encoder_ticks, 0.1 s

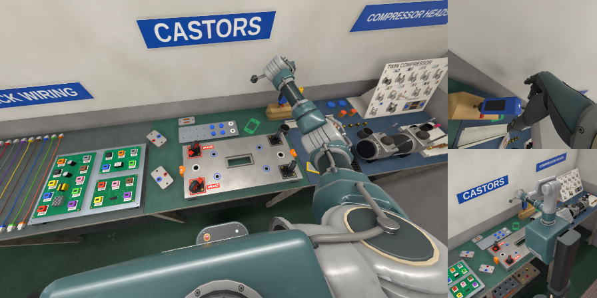R joints 51 34 -35 65 -4 -71 26, 721 -426 239, -1 -59 -81, 93 -30 21, 72, tips 15 -12 123, 15 105 124, 6 43 76, -10 40 71, -21 38 63. Torso joints 793. Base. Head -10 60. Camera 130 -7 717, 49 -9 -87, -17 -98 1
2630,2431,1648,2787,2000,1235,2340,72,15,-12,123,15,105,124,6,43,76,-10,40,71,-21,38,63,793,0,0,2048,1934,2730

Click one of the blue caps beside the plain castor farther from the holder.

2630,2431,1648,2787,2000,1235,2340,71,15,-12,123,16,105,124,6,44,74,-10,40,68,-21,38,61,793,0,0,2048,1935,2729
